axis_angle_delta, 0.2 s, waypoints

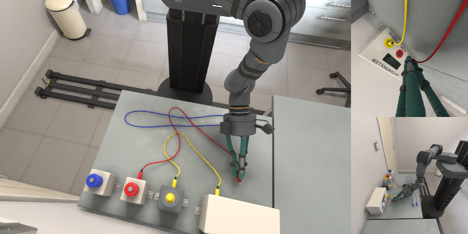R 624 290 63, 81 23 -54, -52 -14 -84, 15. Base. Camera 769 105 722, -41 -9 -91, -22 97 0

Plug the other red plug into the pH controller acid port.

position: 1.6 0.0 -0.3; rotation: 0.00 0.00 -1.00 8.1; gripper: 0.0
base: 0.0 0.0 0.0
